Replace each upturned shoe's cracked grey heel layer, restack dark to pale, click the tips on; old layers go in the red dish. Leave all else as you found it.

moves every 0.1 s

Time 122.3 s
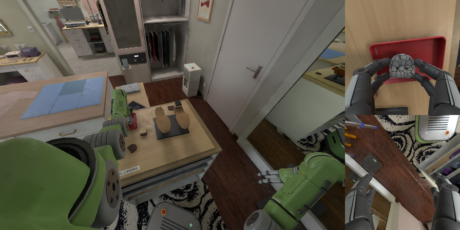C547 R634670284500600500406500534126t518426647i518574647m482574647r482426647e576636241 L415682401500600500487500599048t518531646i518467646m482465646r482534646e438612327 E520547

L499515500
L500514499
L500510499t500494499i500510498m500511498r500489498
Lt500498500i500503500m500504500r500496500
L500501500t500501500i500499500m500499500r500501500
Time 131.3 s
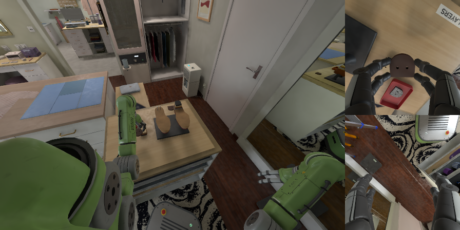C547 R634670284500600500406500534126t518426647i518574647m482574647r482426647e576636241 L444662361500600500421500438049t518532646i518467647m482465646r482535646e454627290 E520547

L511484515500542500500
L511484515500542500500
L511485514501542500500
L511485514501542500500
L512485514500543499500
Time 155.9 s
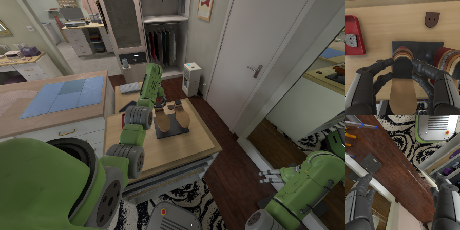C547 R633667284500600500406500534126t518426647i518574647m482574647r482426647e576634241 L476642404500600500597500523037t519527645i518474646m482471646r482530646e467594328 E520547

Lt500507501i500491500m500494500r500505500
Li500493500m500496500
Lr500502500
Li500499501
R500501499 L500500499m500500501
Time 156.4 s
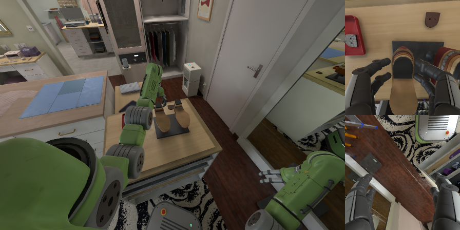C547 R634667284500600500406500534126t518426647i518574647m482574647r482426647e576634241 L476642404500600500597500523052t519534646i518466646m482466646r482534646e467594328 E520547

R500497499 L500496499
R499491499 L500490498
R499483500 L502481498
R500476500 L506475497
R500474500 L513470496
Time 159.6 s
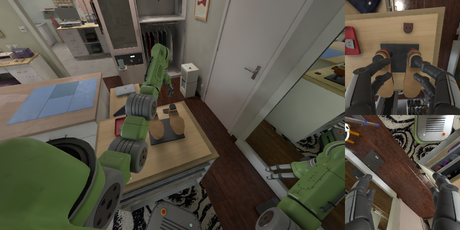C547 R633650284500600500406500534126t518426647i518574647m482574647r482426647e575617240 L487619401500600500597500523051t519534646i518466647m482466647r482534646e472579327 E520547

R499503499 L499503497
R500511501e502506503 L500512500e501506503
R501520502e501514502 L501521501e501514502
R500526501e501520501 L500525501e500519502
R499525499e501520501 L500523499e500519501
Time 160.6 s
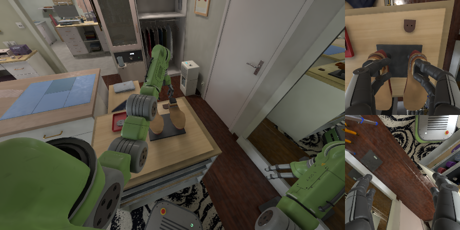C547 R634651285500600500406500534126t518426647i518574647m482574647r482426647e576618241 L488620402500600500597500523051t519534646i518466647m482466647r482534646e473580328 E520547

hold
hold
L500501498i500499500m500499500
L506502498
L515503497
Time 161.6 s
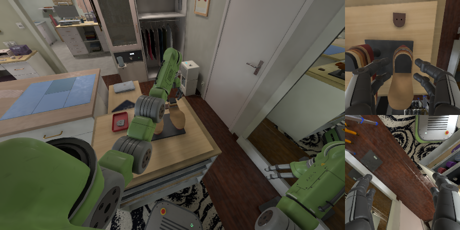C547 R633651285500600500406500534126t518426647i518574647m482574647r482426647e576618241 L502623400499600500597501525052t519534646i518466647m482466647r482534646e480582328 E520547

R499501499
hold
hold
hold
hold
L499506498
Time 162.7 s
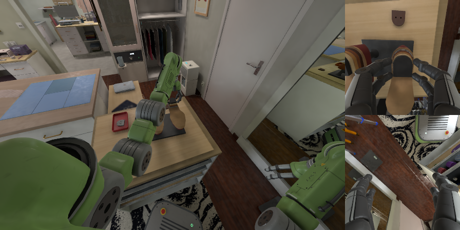C547 R634651285500600500406500534126t518426647i518574647m482574647r482426647e576618241 L502628399500600500597500525043t519530647i518470647m482471647r482530647e480586327 E520547

L499501499t500494500i500506500m500506500r500498500
Lt500499500i500506500m500501500
Lt500494499i500508498m500509498r500491498
Lt500483494i500523491m500525491r500475491
Lt500473489i500536483m500538483r500461483
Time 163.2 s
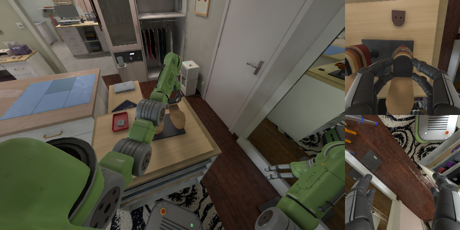C547 R634651285500600500406500534126t518426647i518574647m482574647r482426647e576618241 L502628399500600500597500525035t519526647i518475647m482473647r482528647e480586328 E520547

Lt499470486i500539480m500541479r500458479
Lt499471487m500541480r500459480
Lt499472488
L498499498
L498495498
L499491498
L499486498
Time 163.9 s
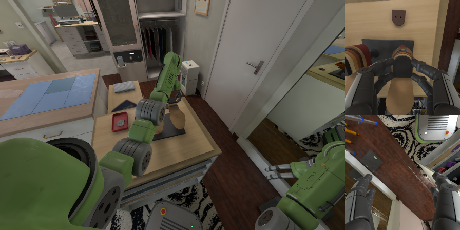C547 R633651284500600500406500534126t518426647i518574647m482574647r482426647e576618240 L502627398500600499597501525033t519525646i518475646m482474646r482527646e480585326 E520547

L499481497
L502483494
L506492490
L514497485
L522500478
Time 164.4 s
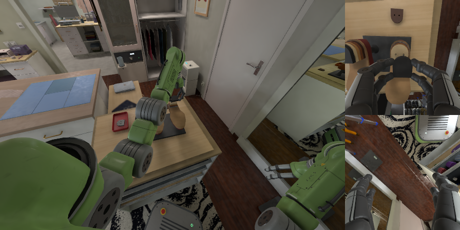C547 R634651285500600500406500534126t518426647i518574647m482574647r482426647e576618241 L507621394500600500597500525033t519524646i518475646m482474646r482527646e482582325 E520547

L530502469
L536501461
L539500457
L540500456
L540502456
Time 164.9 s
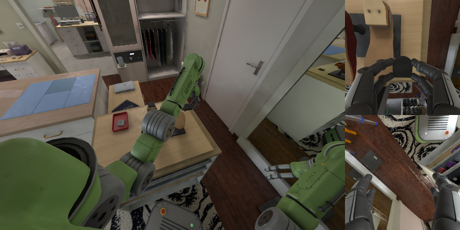C547 R634651285500600500406500534126t518426647i518574647m482574647r482426647e576618241 L525620376500600501597500525033t519524646i518475646m482474646r482527646e490585312 E520547

L540504458
L536511462
L531521467
L523534475e508518486
L515544482e503521488
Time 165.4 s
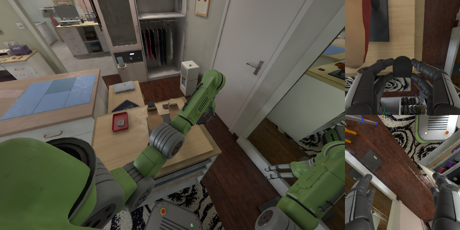C547 R633651285500600500406500534126t518426647i518574647m482574647r482426647e576618242 L545632356499600500597501525033t519524646i518475646m482474646r482527646e496593301 E520547

L509553489
L505557494
L502558496
L502555496
L502547496e498520495
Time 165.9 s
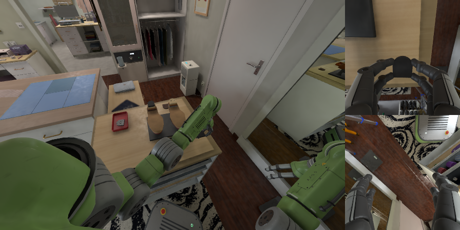C547 R634651285500600500406500534126t518426647i518574647m482574647r482426647e576617241 L548661352499600499597501525033t519524646i518475646m482474646r482527646e496611297 E520547

L501537497
L499527498
L498517499t500479492i500530488m500532487r500468488
L499508500t500493498i500511497m500512497r500489497
Lt500501500i500499500m500499500r500501500
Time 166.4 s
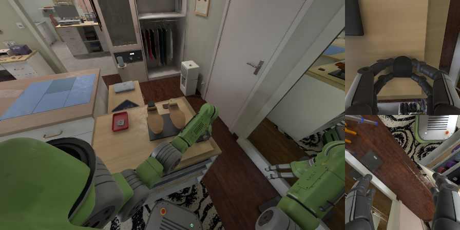C547 R634651285500600500406500534126t518426647i518574647m482574647r482426647e576617242 L548671352500600500597500525035t519525646i518475646m482473647r482527646e496617296 E520547

Lt500501500i500499500m500499500
Lt500501500i500499500m500498500r500501500
Lt500501500i500498500m500498500r500502500
Lt500505500i500494500m500494500r500505500
Lt500507500i500492500m500493500r500507500
Li500492500r500507500
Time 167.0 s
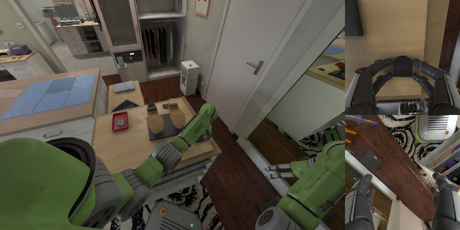C547 R634651285500600500406500534126t518426647i518574647m482574647r482426647e576617242 L548671352500600500597500525042t519530647i518472646m482470646r482530646e496617296 E520547

Lt500503500i500493500m500494500r500506500
Li500494501m500495501r500505501
Lt500499500
Li500498501m500499501r500501501
Lt500493499i500509499m500509499r500491499
Lt500486497i500521495m500521495r500479495
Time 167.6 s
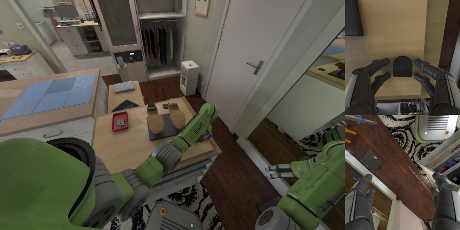C547 R634651285500600500406500534126t518426647i518574647m482574647r482426647e576617242 L548671352500600500597500525051t519532646i518465647m482466647r482535647e496617296 E520547

Lt500501500i500501500m500501500r500498500
Li500495501
Lt499508502i500491502m500493502r500506502
Lt499504500i500493501m500494501r500506501
L498500499t500501500i500494501m500494501
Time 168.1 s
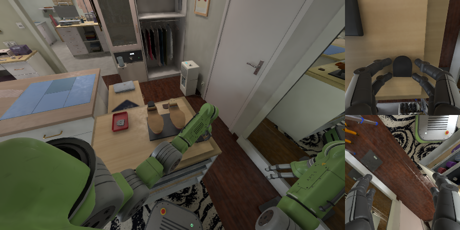C547 R634651285500600500406500534126t518426647i518574647m482574647r482426647e576617242 L548671352500600500597500525050t518534647i518468646m482469646r482531646e496617296 E520547

L498495499i500495501r500505501
L499488500t500502500i500493500m500493500r500507500
L499477500t500506500r500506500
L498466500i500497499r500504499
L497456500m500499500r500501500
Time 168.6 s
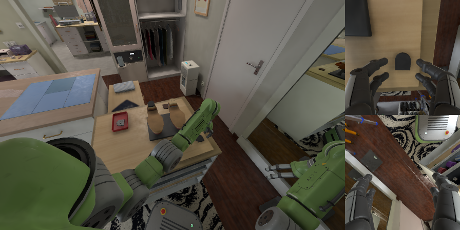C547 R634651285500600500406500534126t518426647i518574647m482574647r482426647e576617241 L548661352500600500597500525062t518538646i518460647m482461647r482540647e496612296 E520547

L497449501t500501500
L497445503
L495445505
L489451509
L482460516
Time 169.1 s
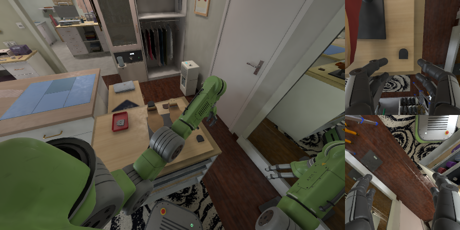C547 R633651285500600500406500534126t518426647i518574647m482574647r482426647e576617241 L546633355500600500597500525063t518539646i518460646m482461647r482539647e496594299 E520547

L474471525
L467482532
L462492537
L459498540
L458501541
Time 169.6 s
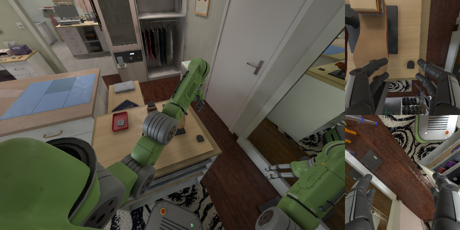C547 R634651285500600500406500534126t518426647i518574647m482574647r482426647e576617241 L528623373500600499597500525063t518539646i518460646m482461647r482539647e490584310 E520547

L458501541
L459501539
L462500537
L468500532
L474501525
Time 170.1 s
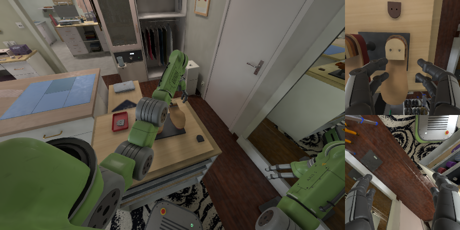C547 R634651285500600500406500534126t518426647i518574647m482574647r482426647e576617241 L509623393500600499597500525063t518539646i518460646m482461647r482539647e482579324 E520547

L482501517
L489500510
L494500503
hold
hold
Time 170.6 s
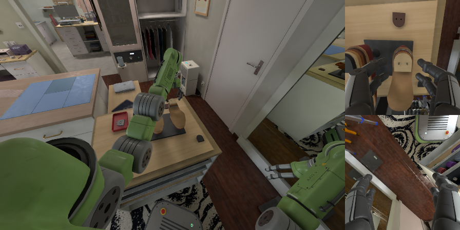C547 R634651285500600500406500534126t518426647i518574647m482574647r482426647e576617241 L502623400500600500597500525063t518539646i518460646m482461647r482539647e480578327 E520547

L500501499
hold
Le501505502
hold
hold
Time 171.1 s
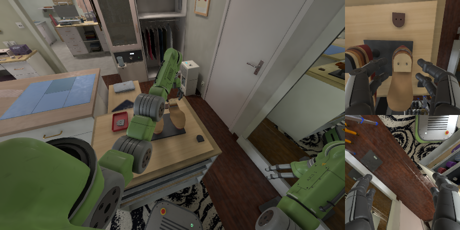C547 R634651285500600500406500534126t518426647i518574647m482574647r482426647e576617241 L502623400500600500597500525063t518539646i518460646m482461647r482539647e480579327 E520547

L499506498
L499512498
L499518499
L499522499t500497500i500503500m500503500r500497500
L499519499t500495500i500505500m500505500r500495500
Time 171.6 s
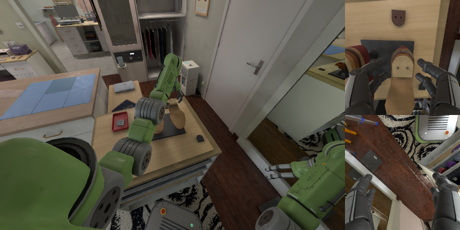C547 R634651285500600500406500534126t518426647i518574647m482574647r482426647e576617241 L502630400500600500597500525062t518539646i518461646m482461647r482539647e480584327 E520547

L499513499t500495500m500505500
L499507499t500495500i500505500m500505500r500495500
Lt500495500i500505500m500505500r500495500
Lt500495500i500505500m500505500r500495500
Lt500495500i500505500m500500499r500500499
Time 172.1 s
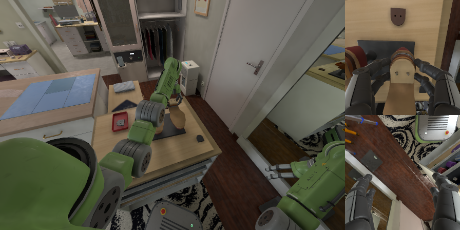C547 R634651285500600500406500534126t518426647i518574647m482574647r482426647e576617241 L502634400500600500597500525048t518531647i518468646m482466647r482534647e480587327 E520547

Lt500499500i500500501m500501499r500499499
Lt500494499i500509499m500511498r500489498
Lt500488497i500518496m500521496r500480496
Lt500483495i500525492m500527493r500474493
hold
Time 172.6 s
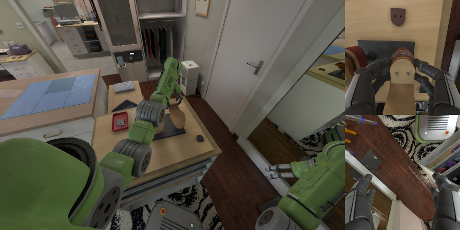C547 R634651285500600500406500534126t518426647i518574647m482574647r482426647e576617241 L502634400500600500597500525043t519530646i518470646m482468646r482532646e480587327 E520547

Li500522493m500525493
L499499498
L499494498
L499489498
L499481498
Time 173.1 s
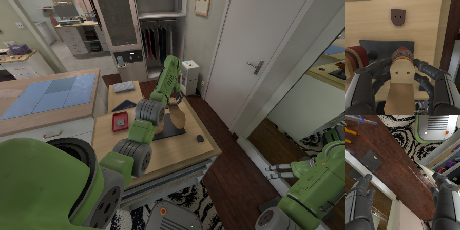C547 R634651284500600500406500534126t518426647i518574647m482574647r482426647e576617241 L502631400500600500597500525043t519530646i518470646m482468646r482532646e480585327 E520547

L500476498
L503478494
L508484489
L517492481
L525498473
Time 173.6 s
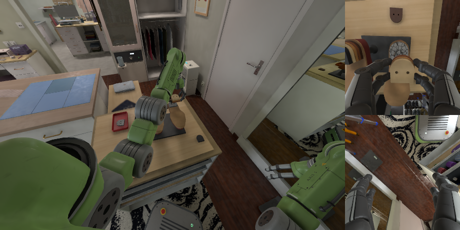C547 R634651285500600500406500534126t518426647i518574647m482574647r482426647e576617241 L508622394500600500597500525043t519530646i518470646m482468646r482532646e482580324 E520547

L533501465
L539500459
L541500455
L542501455
L542502455
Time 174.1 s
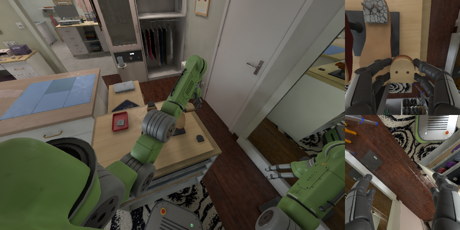C547 R634651285500600500406500534126t518426647i518574647m482574647r482426647e576617241 L530622372500600501597500525043t519530646i518470646m482468646r482532646e490584310 E520547

L541505457
L536513462
L530523468
L520537476
Re501495501 L512548484e503529491
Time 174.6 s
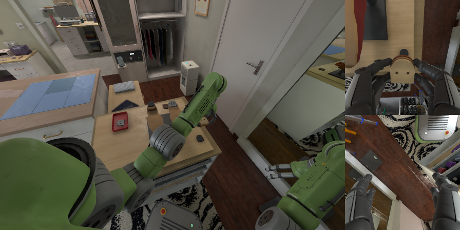C547 R633651285500600500406500534126t518426647i518574647m482574647r482426647e576617242 L546634354499600500597501525043t519529646i518470646m482468646r482532646e497594300 E520547

L506555492
L503556496500499499500
L501550498
L500541498
L500529498
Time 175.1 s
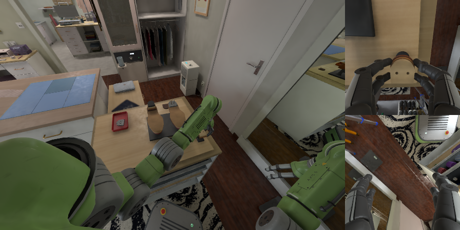C547 R634651285500600500406500534126t518426647i518574647m482574647r482426647e576617241 L548660352500600499597501526043t519529646i518470646m482468646r482532646e496611297 E520547

L499518499
L499508499
hold
hold
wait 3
L498500501
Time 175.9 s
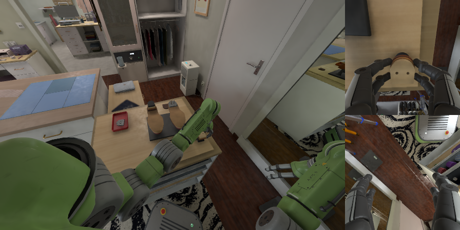C547 R634651285500600500406500534126t518426647i518574647m482574647r482426647e576617241 L549663352500600500597500526043t519529646i518470646m482468646r482532646e496614297 E520547

hold
hold
hold
L499506499
L499512500500501500500e500498500
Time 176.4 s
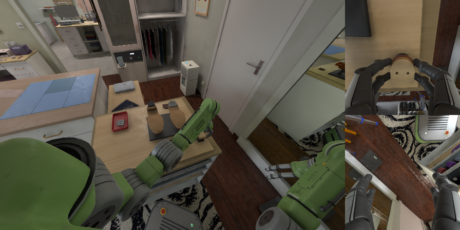C547 R634651285500600500406500534126t518426647i518574647m482574647r482426647e576617241 L548663353500600500597500526043t519529646i518470646m482468646r482532646e496614297 E520547

L499514500
L499512500t500488497i500517495m500519496r500481496
L499508499t500496499i500506499m500506499r500493499
Lt500501500i500499500m500499500r500501500
Lt500501500i500499500m500499500r500501500
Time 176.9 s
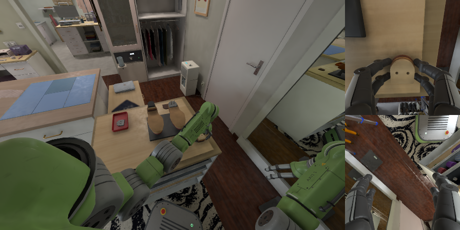C547 R634651285500600500406500534126t518426647i518574647m482574647r482426647e576617241 L548669353500600500597500525046t519531646i518468646m482466647r482534647e496616297 E520547

Lt500502500i500499500m500499500r500502500
Lt500502500i500498500m500498500r500502500
Lt500506500i500494500m500495500r500505500
Lt500506500i500493500m500494500r500505500
Li500495500m500497500r500503500
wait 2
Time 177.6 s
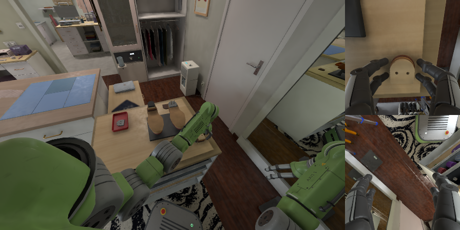C547 R634651285500600500406500534126t518426647i518574647m482574647r482426647e576617241 L548670353500600500597500525060t519538646i518462646m482461647r482539647e496616297 E520547

hold
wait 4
L499494500
L499485500
L499472499
L498462499500501500500t500503500i500497500m500498500r500502500
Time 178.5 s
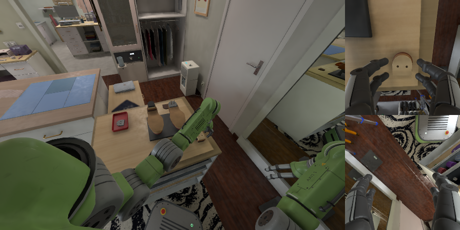C547 R634651285500600500406500534126t518426647i518574647m482574647r482426647e576617241 L548660353500600500597500525060t519538646i518462646m482461647r482539647e496613297 E520547

L497451501
L496443502500500500500
L493441505
L489445510m500499500r500501500
L481457518
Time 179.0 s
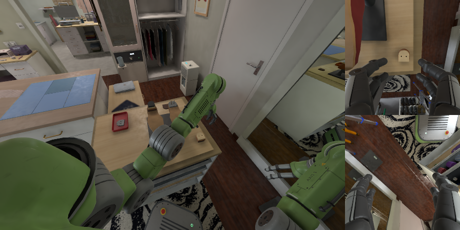C547 R633651285500600500406500534126t518426647i518574647m482574647r482426647e576617241 L545630357501600500597499524066t519541646i518459646m482459647r482541647e496594300 E520547

L472469526
L463483535e489481522
L457493542e487488526
L455499544e485490528
L455500544e485489528
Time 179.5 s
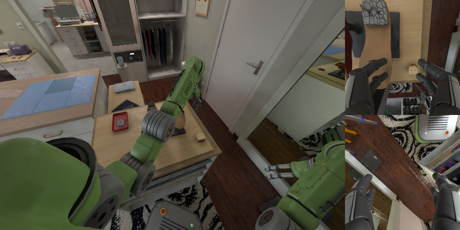C547 R634651285500600500406500534126t518426647i518574647m482574647r482426647e576617241 L526624375500600499597500524066t519541646i518459646m482459647r482541646e490585311 E520547

L455501543e485491530
L457500541
Re501495501 L463500536e487494527
L470500529
L479501519
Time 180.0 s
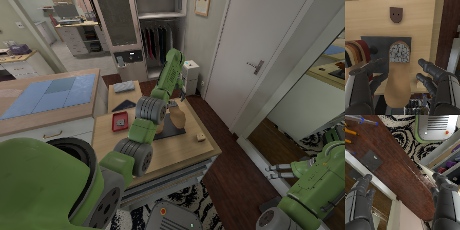C547 R634651284500600500406500534126t518426647i518574647m482574647r482426647e576616241 L504623398500600499597500524066t519541646i518459646m482459647r482541646e482581326 E520547

L487500512
L494501505
hold
hold
hold
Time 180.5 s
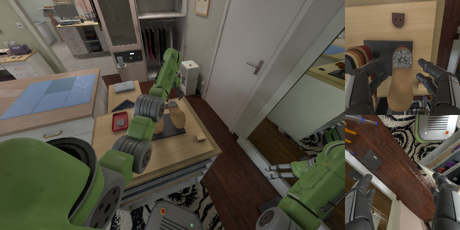C547 R634651285500600500406500534126t518426647i518574647m482574647r482426647e576616241 L502623400500600500597500524066t519541646i518459646m482459647r482541646e480580328 E520547

hold
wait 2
L499500497
hold
L500501498
hold
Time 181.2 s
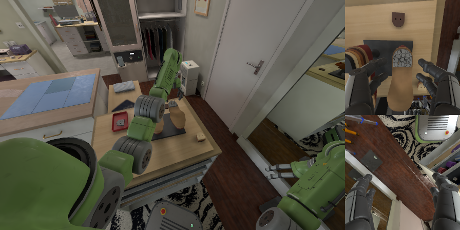C547 R634651285500600500406500534126t518426647i518574647m482574647r482426647e576616241 L502623400500600500597500524066t519541646i518459646m482459647r482541646e480581328 E520547

hold
L499507499
L499515499
L499522499
L499525499t500497500i500503500m500503500r500497500
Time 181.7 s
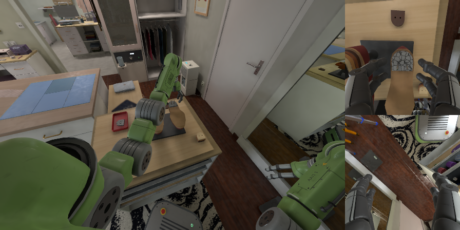C547 R634651285500600500406500534126t518426647i518574647m482574647r482426647e576616241 L503630400500600500597500524066t519541646i518459646m482459647r482541646e480585328 E520547

L499522499t500495500i500505500m500505500r500495500
L499516499
L499509498t500495500i500505500m500505500r500495500
Lt500495500i500505500m500505500r500495500
Lt500495500i500505500m500505500r500495500
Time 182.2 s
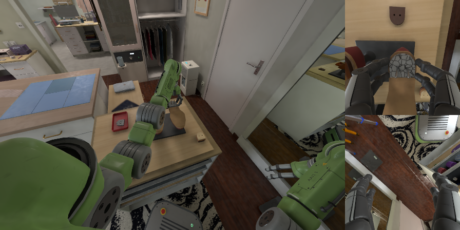C547 R634651285500600500406500534126t518426647i518574647m482574647r482426647e576616241 L502636400500600500597500524052t519534646i518465646m482464647r482536647e480590327 E520547

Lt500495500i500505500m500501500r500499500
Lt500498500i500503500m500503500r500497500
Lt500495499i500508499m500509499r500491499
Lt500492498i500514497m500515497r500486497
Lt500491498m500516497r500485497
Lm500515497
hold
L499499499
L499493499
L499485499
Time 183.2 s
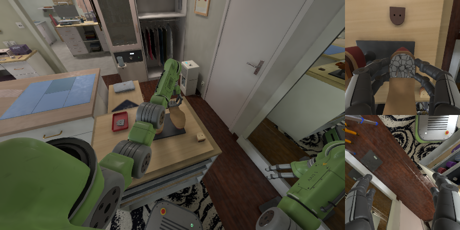C547 R634651285500600500406500534126t518426647i518574647m482574647r482426647e576616241 L502635400500600500597500524049t519532646i518467646m482465646r482534646e480589327 E520547

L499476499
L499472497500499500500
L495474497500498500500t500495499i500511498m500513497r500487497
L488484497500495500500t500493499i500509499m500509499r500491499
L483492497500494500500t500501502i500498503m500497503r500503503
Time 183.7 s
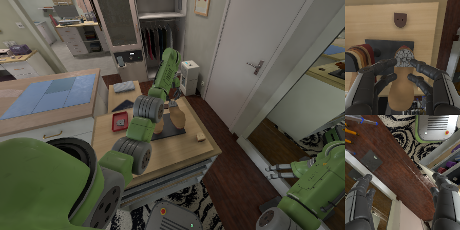C547 R633651285500600500406500534126t518426647i518574647m482574647r482426647e576616241 L500622400500600501596500528023t519521644i518483644m482482643r482518643e479581327 E520547

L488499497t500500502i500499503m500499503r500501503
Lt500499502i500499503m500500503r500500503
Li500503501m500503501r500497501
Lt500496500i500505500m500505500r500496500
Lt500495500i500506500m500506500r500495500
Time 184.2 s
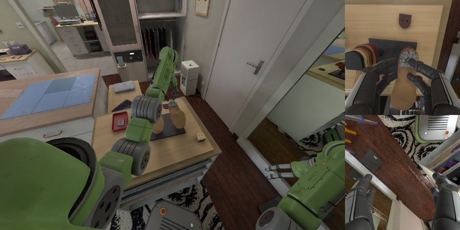C547 R634651285500600500406500534126t518426647i518574647m482574647r482426647e576616241 L497622399500600500595500531020t519519646i518483647m482482647r482518647e478581327 E520547

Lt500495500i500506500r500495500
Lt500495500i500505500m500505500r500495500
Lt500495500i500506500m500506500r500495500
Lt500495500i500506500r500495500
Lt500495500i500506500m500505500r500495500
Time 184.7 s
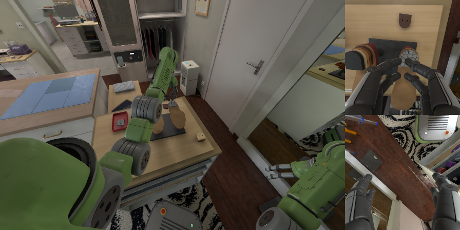C547 R634651285500600500406500534126t518426647i518574647m482574647r482426647e576616241 L497622399500600500595500531006t519512646i518490647m482489647r482512647e478581327 E520547

Lt500502500i500496500m500497500r500502500
L501501499500501500500t500509500i500488500m500490500r500509500
L504502499t500515500i500482500m500484500r500515500
L505502499500502500500t500517500i500481500m500481500r500518500
L505502500500502500500t500518500i500480500m500481500r500520500
